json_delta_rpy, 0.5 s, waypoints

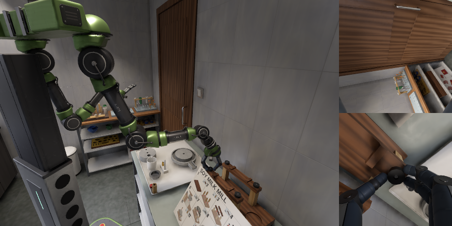R 391 -652 175, 0 0 -100, -21 98 0, 26, tips 0 -22 145, 12 21 146, -12 21 147. L 598 57 462, 90 -28 -33, -30 14 -94, 126, tips 0 103 127, 12 -102 129, -12 -102 129. Base. Camera -381 -786 805, 83 43 -36, 46 -89 -1

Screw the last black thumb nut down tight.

{"right": {"position": {"x": -0.9, "y": 0.5, "z": -2.1}, "rotation": {"roll": 0.0, "pitch": 0.3, "yaw": -61.1}, "grip": 0.03, "thumb": {"thumb_x": 0.0, "thumb_y": 28.1, "thumb_z": -13.8}, "index": {"index_x": 0.0, "index_y": -22.8, "index_z": -8.5}, "middle": {"middle_x": 0.0, "middle_y": -21.6, "middle_z": -9.2}}, "left": {"position": {"x": 0.5, "y": 0.0, "z": -0.2}, "rotation": {"roll": -0.1, "pitch": 0.0, "yaw": 0.0}, "thumb": {"thumb_x": 0.0, "thumb_y": 0.0, "thumb_z": 0.2}, "index": {"index_x": 0.0, "index_y": -0.2, "index_z": -0.2}, "middle": {"middle_x": 0.0, "middle_y": -0.2, "middle_z": -0.2}}, "base": {"forward": 0.0, "left": 0.1, "turn_left": 0.0}}
